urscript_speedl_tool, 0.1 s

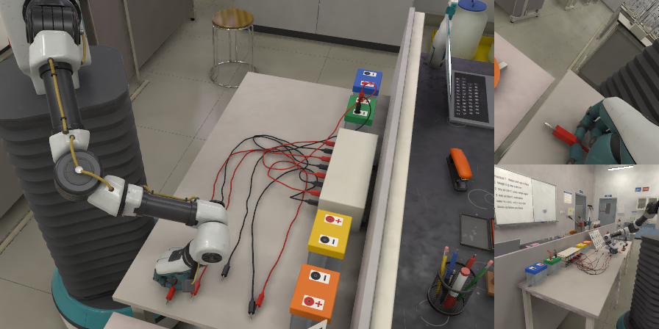R -177 1023 671, 0 100 0, -96 0 29, 0, tips 18 37 105, 19 54 107, 6 45 63, -10 42 57, -22 41 51. Base. Camera 1019, 0 67 74, 100 0 0

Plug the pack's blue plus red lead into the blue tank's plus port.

speedl(in_tool([-0.009, 0.002, -0.029, 0.00, 0.00, 0.00]), a=5)
rq_move(255)
set_thumb([0.000, 0.000, 0.000])
set_index([0.000, 0.000, 0.000])
set_middle([0.000, 0.000, 0.000])
set_ring([0.000, 0.000, 0.000])
set_little([0.000, 0.000, 0.000])
set_base([0.000, 0.000, 0.00])
